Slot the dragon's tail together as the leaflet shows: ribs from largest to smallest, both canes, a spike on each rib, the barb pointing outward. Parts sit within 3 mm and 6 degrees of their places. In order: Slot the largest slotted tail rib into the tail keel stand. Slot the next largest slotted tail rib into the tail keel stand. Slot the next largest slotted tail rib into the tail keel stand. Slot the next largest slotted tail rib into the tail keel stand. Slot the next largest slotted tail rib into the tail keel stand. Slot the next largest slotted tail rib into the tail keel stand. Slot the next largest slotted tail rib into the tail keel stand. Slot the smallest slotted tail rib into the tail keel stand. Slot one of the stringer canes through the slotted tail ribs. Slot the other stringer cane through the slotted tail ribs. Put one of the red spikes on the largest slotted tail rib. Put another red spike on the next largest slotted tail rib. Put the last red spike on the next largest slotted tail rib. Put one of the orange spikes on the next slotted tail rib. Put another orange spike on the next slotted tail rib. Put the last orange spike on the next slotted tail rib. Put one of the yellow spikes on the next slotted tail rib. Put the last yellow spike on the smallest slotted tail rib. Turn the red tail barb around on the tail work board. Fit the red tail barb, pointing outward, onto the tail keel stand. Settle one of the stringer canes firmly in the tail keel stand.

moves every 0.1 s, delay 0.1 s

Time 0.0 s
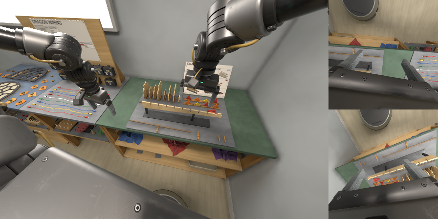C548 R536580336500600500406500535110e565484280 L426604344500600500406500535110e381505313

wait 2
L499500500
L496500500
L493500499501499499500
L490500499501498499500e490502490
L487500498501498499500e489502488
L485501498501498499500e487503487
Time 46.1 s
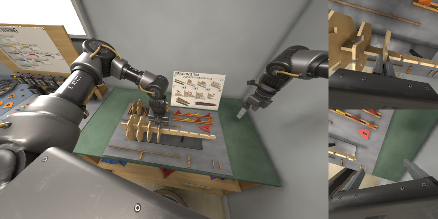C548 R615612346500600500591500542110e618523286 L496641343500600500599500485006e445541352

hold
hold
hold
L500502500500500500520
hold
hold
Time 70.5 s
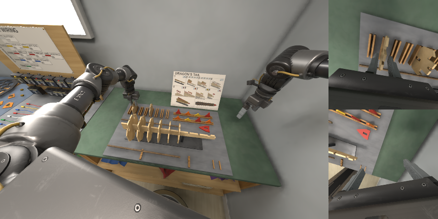C548 R615612346500600500591500542110e618523286 L442657408500600500599500485026e433561351

hold
L500500500500500500500
hold
L500499500
L500493500
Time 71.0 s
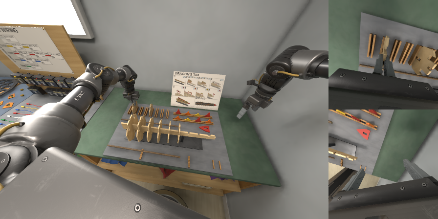C548 R615612346500600500591500542110e618523286 L442657409500600500599500485006e434561351

L500485500
L500470500
L501457499
L504446496
L510445491
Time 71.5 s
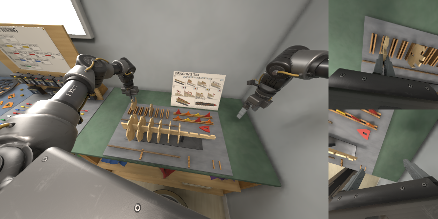C548 R615612346500600500591500542110e618523286 L442644409500600500599500485006e430553351

L522452484
L533461476
L541471470
L546477467
L548482465e508482499
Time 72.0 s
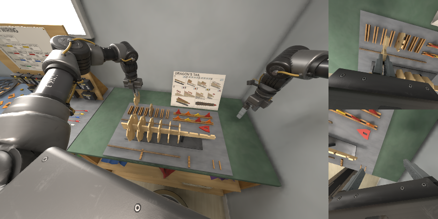C548 R615612346500600500591500542110e618523286 L456624398500600501599500485006e424537350

L549485465e514480499
L548485465e517480499
L548485464e522480499
L548484464e525481499
L548485465e528484499
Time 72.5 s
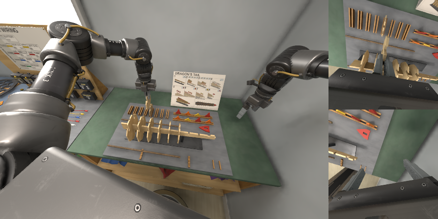C548 R615612346500600500591500542110e618523286 L479616381500600501599500485006e430528349

L548486465e530487499
L548485466e534482496
L548485465e537481494
L548485465
L548484465
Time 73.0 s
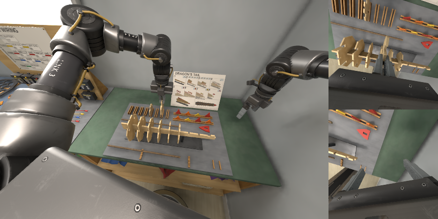C548 R615612346500600500591500542110e618523286 L503609364500600500599500485006e446519347

L547484466
L547485466e541485487
L547486465e544480482
L548487465
L546493466
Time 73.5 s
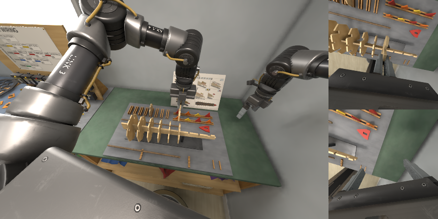C548 R615612346500600500591500542110e618523286 L526601347500600500599500485006e466513342

L539511471
L528529479
L515537490
L505536497
L500528500
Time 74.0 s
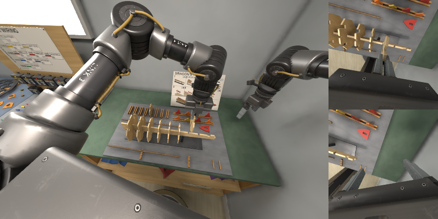C548 R615612346500600500591500542110e618523286 L541611336499600500599501485006e483518338

L499519499
L500508499
L500503499
hold
hold
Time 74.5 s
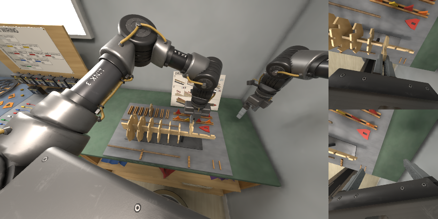C548 R615612346500600500591500542110e618523286 L541618336500600500599500485006e484524339

hold
hold
L500505500
L500512500
L500518500
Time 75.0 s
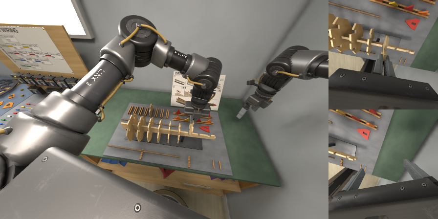C548 R615612346500600500591500542110e618523286 L541619337500600500599500485006e484524339

L500518500
L499519500
L499520500e504511501
L500525499
L500529500
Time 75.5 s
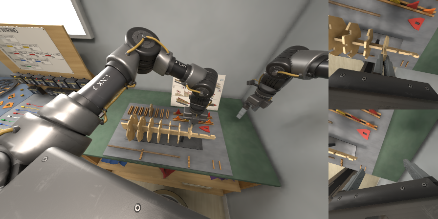C548 R615612346500600500591500542110e618523286 L541629336500600500599500485006e486531340

L500525500
L499519500
L500514500
L500514500
L500514500
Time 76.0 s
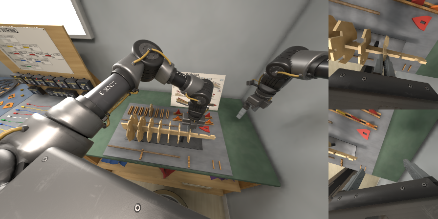C548 R615612346500600500591500542110e618523286 L541640336500600500599500485006e488539341

L500513500
L500508500
hold
hold
hold
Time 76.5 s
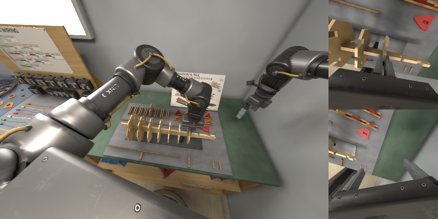C548 R615612346500600500591500542110e619523287 L541643337500600500599500485006e488542341

L500503500499500500520
hold
hold
hold
hold
hold
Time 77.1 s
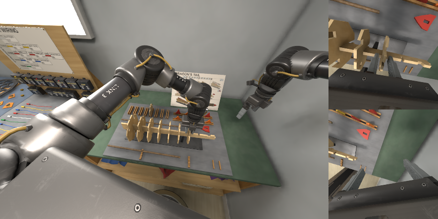C548 R615612346500600500591500542110e618523286 L541644336500600499599500485026e488543341

L499498500
L499494500
L500487500
L500474500
L498464502
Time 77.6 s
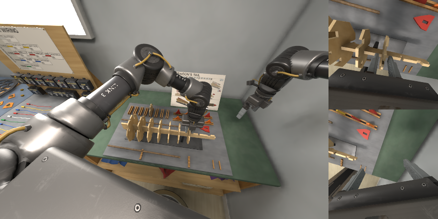C548 R615612346500600500591500542110e618523286 L541642336500600499599500485026e488541341

L487465513
L474477525e474480508
L465492536e468489511
L461504540
L461510540
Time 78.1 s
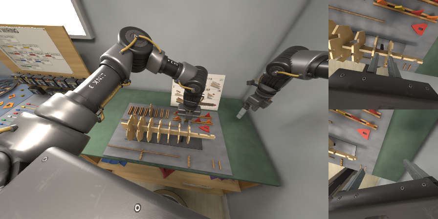C548 R615612346500600500591500542110e618523287 L532629345500600500599500485026e478531344

L460511540
L461510539
L461510539
L461510540
L462511540501500500500e476511506
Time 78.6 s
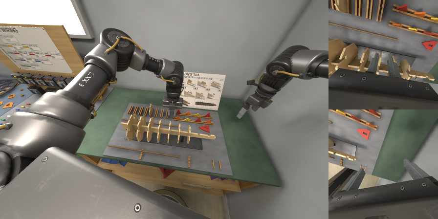C548 R615612346500600500591500542110e618523286 L513634365500600499599500485026e462533349

L461511540e477512505
L461511539e477517505
L461510539e481519504
L461510539e484518503
L461511540e490520502
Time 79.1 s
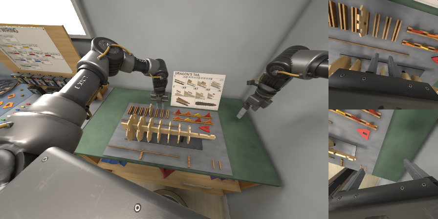C548 R615612346500600500591500542110e618523286 L495639384500600499599500484026e451540352

L463511539e495520502
L467514534e501522501
L473517527e506523501
L484518516e507522500
L494516506
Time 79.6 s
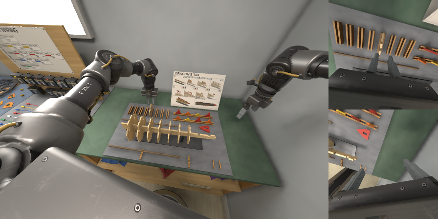C548 R615612346500600500591500542110e618523286 L478646402500600499599500484026e449551352

L500510500
hold
hold
hold
hold
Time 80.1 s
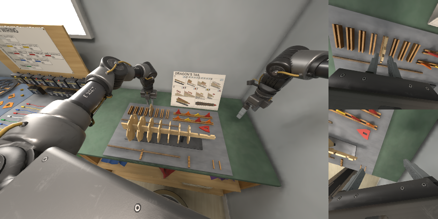C548 R615612346500600500591500542110e618523286 L476650403500600500599500484026e450555352

L500504500
L500509500
L501516499
L501518500
L500518499
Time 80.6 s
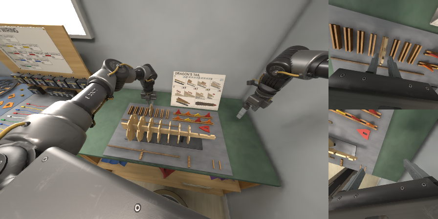C548 R615612346500600500591500542110e618523286 L476654403500600500599500484026e452558352

L500512500
L500507500
L500502500
hold
L500500499500500500474
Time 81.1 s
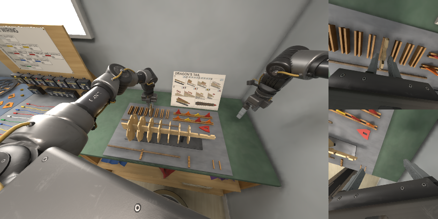C548 R615612346500600500591500542110e618523286 L476659403500600500599500485026e454562351

hold
hold
L500499500
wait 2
L500499500
L500494500
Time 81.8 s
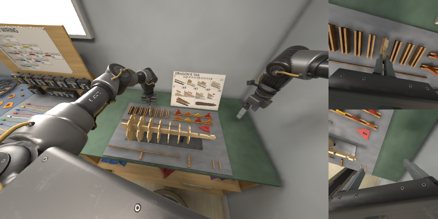C548 R615612346500600500591500542110e618523286 L476659403500600500599500485006e453562351

L500486500
L500472500
L500460499
L502450498
L506448494
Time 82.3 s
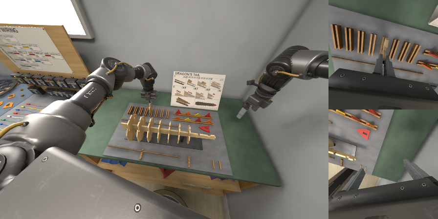C548 R615612346500600500591500542110e618523286 L476649403500600500599500484005e450554352

L516452485
L526461476
L536470469
L539477466
L542482464e513484497
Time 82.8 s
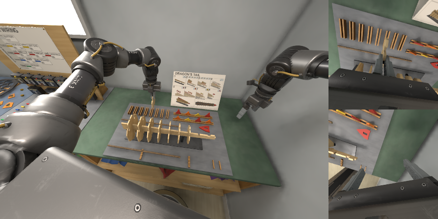C548 R615612346500600500591500542110e618523286 L486628395500600500599500485005e446539352

L543485463e519481496
L543487463e523482495
L542487463
L541487463e526487494
L542486463e530483491
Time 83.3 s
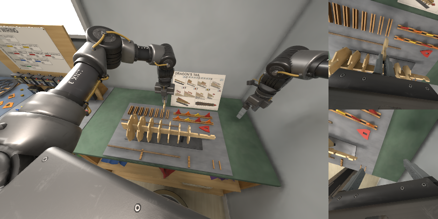C548 R615612346500600500591500542110e618523286 L506620377500600500599500485005e455531350

L542486463
L542486464
L542486464
L543486463e537485484
L542487463e538483481
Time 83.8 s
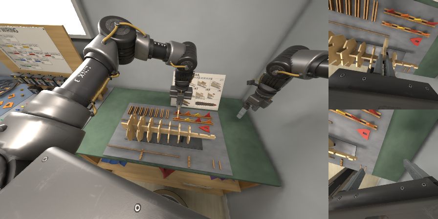C548 R615612346500600500591500542110e618523286 L527613359500600500599500485005e470525345

L542486463
L541487463
L541490464
L537503468
L530517474
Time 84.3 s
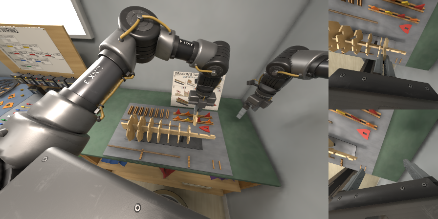C548 R615612346500600500591500542110e618523286 L547607341500600500599500485005e488520335

L518527485
L507529494
L500524500
L498517500
L499509500
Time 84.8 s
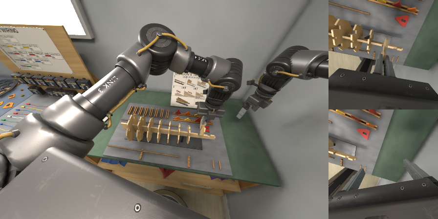C548 R615612346500600500591500542110e618523286 L555618334500600500599500485005e497528332

hold
hold
L500500500
hold
hold
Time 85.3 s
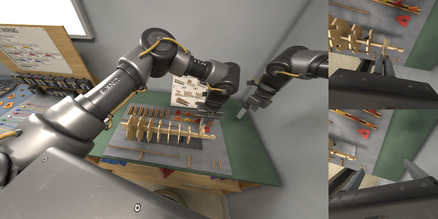C548 R615612346500600500591500542110e618523286 L555621334500600500599500485005e497530333

L499505500
L500511500
L500516500
L501516500
L500517500
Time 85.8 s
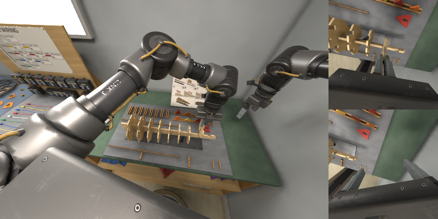C548 R615612346500600500591500542110e618523286 L555624334500600500599500484005e498532333

L499518500
L499522500
L500525500
L500522500
L500517500
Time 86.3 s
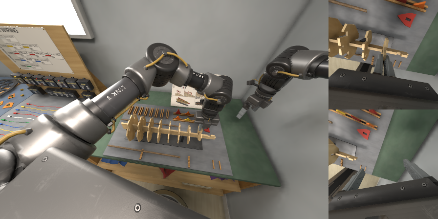C548 R615612346500600500591500542110e618523286 L556635334500600500599500485005e500540333

L500514500e503505498
L500514500e502507499
L500513500e503509498
L500511500
L500507500
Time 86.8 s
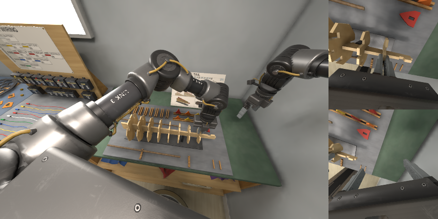C548 R615611346500600500591500542110e618523286 L556641334500600500599500485005e501544333

hold
hold
hold
L500503500500500500521
hold
hold
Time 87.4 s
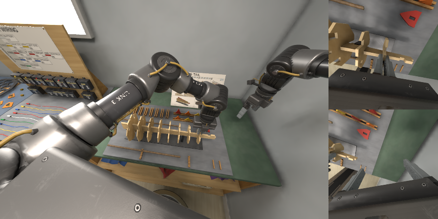C548 R615611346500600500591500542110e618523286 L556643334500600500599500485005e501545333

hold
hold
L499499500
L499498500
L499493500
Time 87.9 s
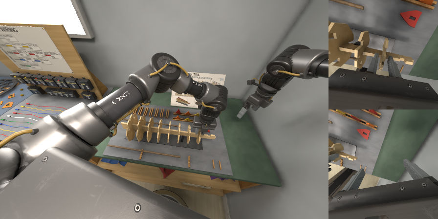C548 R615611346500600500591500542110e618523286 L555643334500600500599500485026e501545333

L500485500500499500500
L499472501499495500500
L495462502499490499506
L479464508499486498500
L462474516499483497500
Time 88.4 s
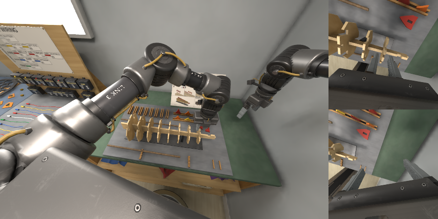C548 R615611346500600500591500542110e618523286 L554632335501600500600499493029e498539334

L449487522499482497500
L445496524499483497500e442496526
L445500523498485498500e441498522
L445500523498485498500e440499518
L446500522498485498500
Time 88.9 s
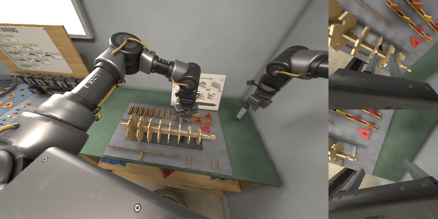C548 R615612346500600500591500542110e619523286 L530628345506600499597494522032e472535347

L445499522498484498500
L444499523498484498500
L444500523498485498500
L446500523498485498500e445500498
L446499523498485498500
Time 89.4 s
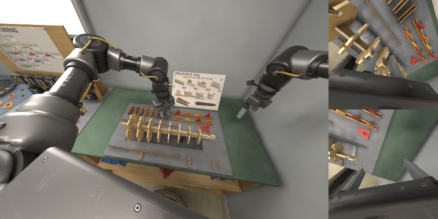C548 R615612346500600500591500542110e619523286 L503627357511599498588491547032e442536351

L446499523498484498500
L445499523498484498500
L445500523497485498500
L445500523497485498500
L446503523497484499500e462503486
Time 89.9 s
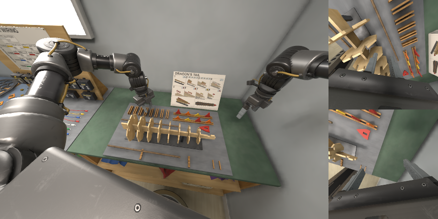C548 R615612346500600500591500542110e618523286 L476627369515599497572491568032e415538347

L446506523497483499500e466505486
L448514522497482498500e468510486
L453523520496481497500
L462536516496480497500
L472546512496480498500
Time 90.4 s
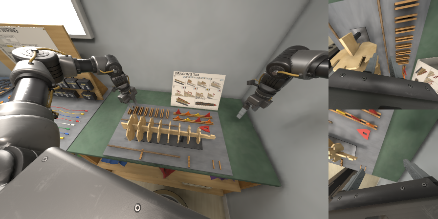C548 R615612346500600500591500542110e618523286 L451634380520598496548494587032e398542341

L485554507496482498500
L495556503496484498500
L500555500497485498500
L502549499497487499500e511529503
L501537499498492499500e511521504
